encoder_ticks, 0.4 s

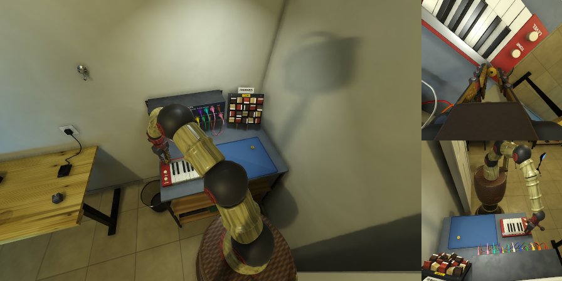R joints -7 37 28 75 0 40 161, 686 82 71, 0 0 -100, -43 90 0, 24. Torso joints 273. Base. Camera 45 150 960, 54 -36 -77, -55 -84 0
1968,2466,2369,2897,2050,2503,3884,24,273,0,0,2048

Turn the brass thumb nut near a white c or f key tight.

1968,2470,2367,2893,2051,2511,3819,39,273,0,0,2048
